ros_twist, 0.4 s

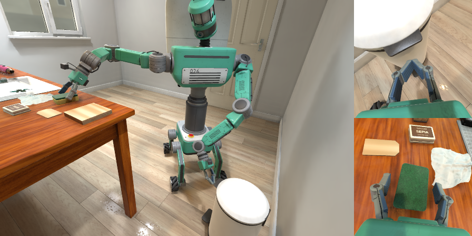R 234 -765 780, 43 -56 -70, -79 -61 0, 92. L 473 -25 322, 69 22 -69, 30 -95 0, 0. Base. Camera 1071 -380 1059, -87 19 -45, 19 98 4

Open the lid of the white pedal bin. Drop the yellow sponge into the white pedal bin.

right_twist: {linear: {x: 0.004, y: -0.005, z: -0.026}, angular: {x: 0.00, y: 0.00, z: 0.00}}
right_gripper: {position: 0.052}
left_twist: {linear: {x: 0.042, y: 0.022, z: 0.062}, angular: {x: 0.00, y: 0.00, z: 0.00}}
left_gripper: {position: 0.000}
cmd_vel: {linear: {x: 0.000, y: 0.000}, angular: {z: 0.000}}
